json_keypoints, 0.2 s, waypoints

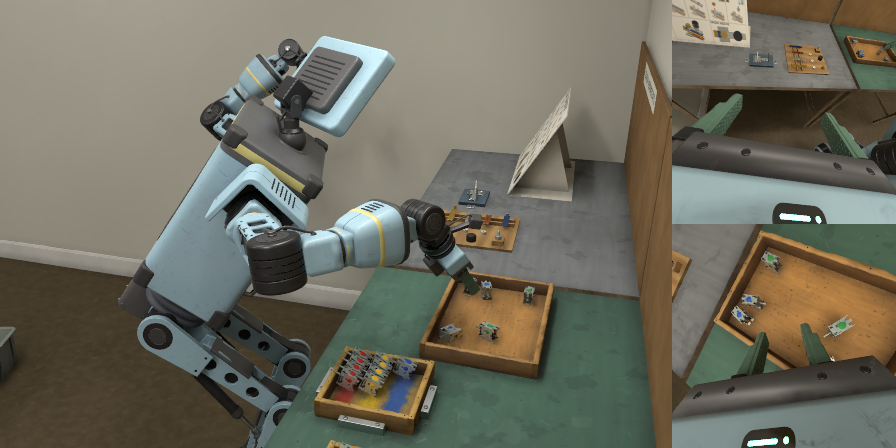R 536 -338 99, 51 33 -80, 39 -91 -12, 46. L 253 513 302, 72 -41 -56, -50 -86 -1, 110. Base. Camera 307 -1694 791, -3 92 -38, 100 3 -1
{"right": {"points": [475.7, -376.8, 195.0, 523.6, -307.7, 103.2, 549.3, -367.8, 95.0]}, "left": {"points": [167.2, 562.1, 369.2, 220.5, 456.9, 300.6, 286.1, 569.1, 302.5]}, "base": [0.0, 0.0, 0.000]}

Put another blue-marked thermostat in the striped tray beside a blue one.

{"right": {"points": [491.1, -316.8, 189.9, 552.9, -260.9, 97.6, 568.0, -324.8, 92.5]}, "left": {"points": [167.2, 562.2, 369.2, 220.5, 456.9, 300.7, 286.1, 569.1, 302.6]}, "base": [-0.1, 0.0, 0.000]}
